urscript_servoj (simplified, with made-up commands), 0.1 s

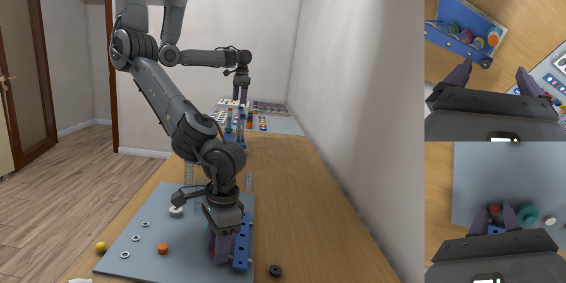R joints 2 10 32 56 -17 -63 -48, 336 -493 28, 0 0 -100, -50 86 0, 34. L joints -14 -6 25 112 3 -97 -4, 310 386 222, 0 0 -100, -42 91 0, 94. Torso joints 710. Base. Camera 375 -958 428, -13 94 -31, 99 16 6
right: servoj([0.0388, 0.1801, 0.5664, 0.9847, -0.2926, -1.0960, -0.8444])
right: rq_move(164)
left: servoj([-0.2440, -0.1059, 0.4386, 1.9584, 0.0562, -1.6933, -0.0690])
left: rq_move(0)
set_torso([0.710])
set_base([0.000, 0.000, 0.0000])

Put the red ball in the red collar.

right: rq_move(175)
set_base([0.000, 0.000, -0.0001])
